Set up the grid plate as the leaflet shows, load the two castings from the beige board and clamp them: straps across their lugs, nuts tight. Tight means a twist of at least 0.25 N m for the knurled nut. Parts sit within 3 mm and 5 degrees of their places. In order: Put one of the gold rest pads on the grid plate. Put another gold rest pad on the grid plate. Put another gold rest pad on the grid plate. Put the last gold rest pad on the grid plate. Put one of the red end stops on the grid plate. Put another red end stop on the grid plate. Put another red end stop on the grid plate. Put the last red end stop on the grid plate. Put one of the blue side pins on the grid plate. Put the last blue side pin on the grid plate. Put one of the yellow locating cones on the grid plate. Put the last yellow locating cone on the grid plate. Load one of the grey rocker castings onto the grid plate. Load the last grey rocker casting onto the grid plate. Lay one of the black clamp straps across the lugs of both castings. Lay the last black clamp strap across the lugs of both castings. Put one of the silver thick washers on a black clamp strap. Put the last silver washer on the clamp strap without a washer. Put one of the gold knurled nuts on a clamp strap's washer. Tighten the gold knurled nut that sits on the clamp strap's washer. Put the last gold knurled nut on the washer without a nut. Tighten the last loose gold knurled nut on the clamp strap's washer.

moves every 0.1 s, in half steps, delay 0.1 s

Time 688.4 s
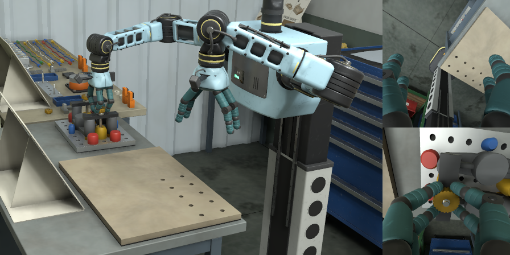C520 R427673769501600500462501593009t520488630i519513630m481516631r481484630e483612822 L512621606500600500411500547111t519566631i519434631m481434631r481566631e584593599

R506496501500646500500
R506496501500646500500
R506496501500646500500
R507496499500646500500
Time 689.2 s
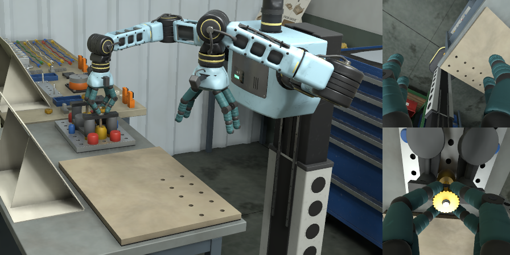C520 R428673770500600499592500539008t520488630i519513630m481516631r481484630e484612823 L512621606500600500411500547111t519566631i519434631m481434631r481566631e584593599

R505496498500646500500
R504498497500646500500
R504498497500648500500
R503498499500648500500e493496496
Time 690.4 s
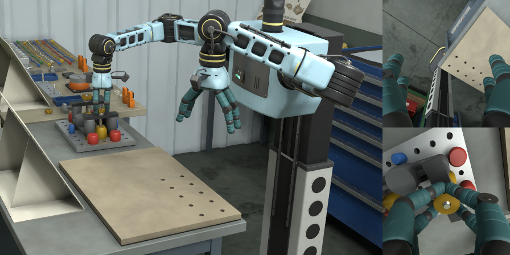C520 R429673770499600500508500400000t519493628i519504628m481519631r481483631e484612823 L512621606500600500412500547111t519566631i519434631m481434631r481566631e584593599

Rt499508496i500488492
R496496498m500475489
Rt499500499i500497497m500483493r500514494
R496496498500502500500t500486502i500515502m500500499r500497499
Rt500476503i500527503m500512500r500485500
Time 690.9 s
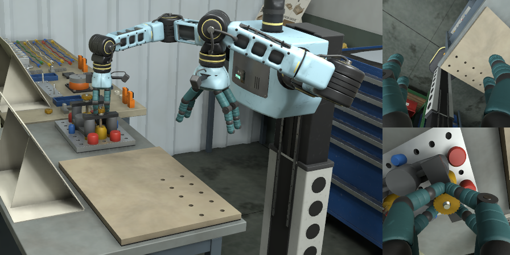C520 R429673770499600500507500400000t519489629i519505628m481520631r481482631e483612823 L513621606500600500411500547111t519566631i519434631m481434631r481566631e584593599

R496492498t500476502i500530503m500514500r500484500
R496480498t500487501i500529502m500512500r500486501
R502464501i500512500m500506500r500494500
R505442507500492500500i500502500m500502500
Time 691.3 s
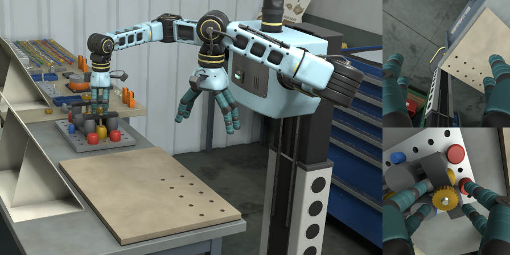C520 R427671769500600500506500400053t519467631i519536631m481533631r481467631e483612822 L512621606500600500411500546111t519566631i519434631m481434631r481566631e584593599

R509428516500480500500i500497500
R513424530500468500500
R515430547501460498500
R518438562501456498500
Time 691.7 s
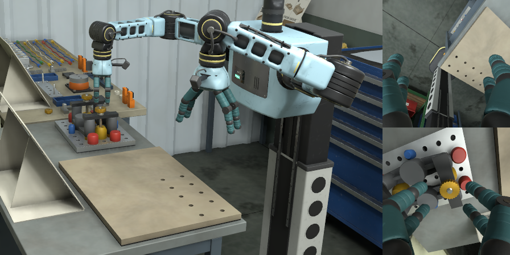C520 R429661772499600500517500401051t519467631i519534631m481533631r481467631e485610824 L512621606500600500411500547111t519566631i519434631m481434631r481566631e584593599

R523446572501454498500
R524452577500452500500
R526454578500452500500
R523458574500456500500
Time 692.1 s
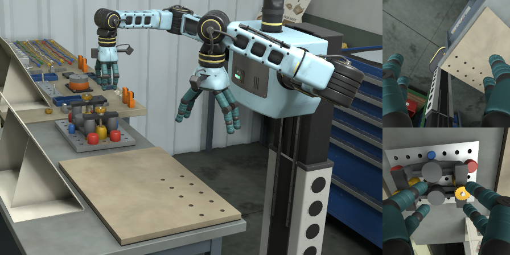C520 R432652784499600500544500410051t519467631i519533631m481533631r481467631e494605830 L512621606500600500411500547111t519566631i519434631m481434631r481566631e584593599

R521462566501462498500
R518468555501472498500
R515474547502480501500
R512482532
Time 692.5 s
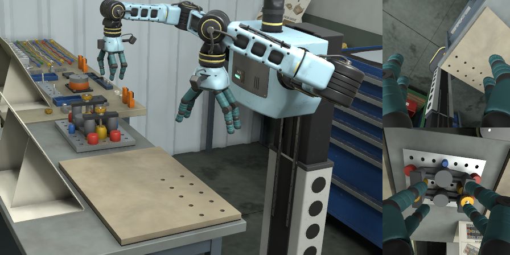C520 R435647794500600500559500419051t519467631i519533631m481533631r481467631e500602833 L512621606500600500411500547111t519566631i519434631m481434631r481566631e584593599

hold
R505494507500498500500
hold
hold
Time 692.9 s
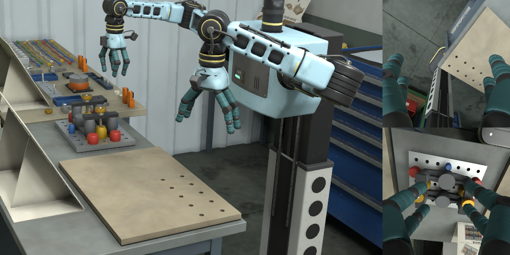C520 R436646796499600500561500421051t519467631i519533631m481533631r481467631e502602834 L512621606500600500411500547111t519566631i519434631m481434631r481566631e584593599

hold
hold
R503500499
hold
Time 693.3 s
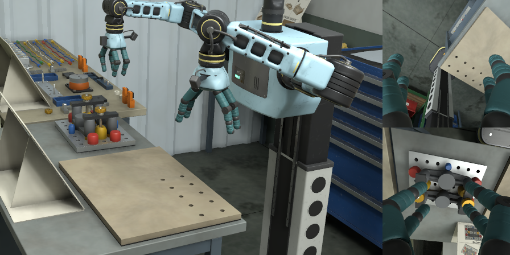C520 R436646796499600500561500421051t519467631i519533631m481533631r481467631e502602834 L512621606500600500411500547111t519566631i519434631m481434631r481566631e584593599

hold
hold
hold
